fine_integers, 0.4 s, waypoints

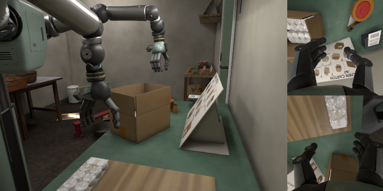R 394 -312 172, 4 -3 -100, -82 58 -5, 100, tips 0 -60 145, 23 58 147, 0 58 147, -23 58 147. L 731 101 295, 8 -10 -99, 83 56 1, 48, tips 0 34 145, 23 -32 147, 0 -32 147, -23 -32 146. Base. Camera 429 -936 427, 17 95 -26, 98 -19 -3
39363,-31171,17160,-14344,27741,-739,9995,0,-5978,14529,2303,5801,14695,0,5786,14688,-2303,5827,14680,73120,10068,29464,14212,26673,-810,4782,0,3381,14504,2303,-3176,14666,0,-3171,14662,-2303,-3199,14643,0,0,0

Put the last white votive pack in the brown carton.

32620,-40316,9989,-16161,27005,16,10060,0,-6015,14521,2303,5895,14685,0,5821,14683,-2303,5863,14675,73024,10108,29473,14208,26672,-817,4806,0,3418,14510,2303,-3200,14670,0,-3181,14704,-2303,-3217,14648,-4,0,-1
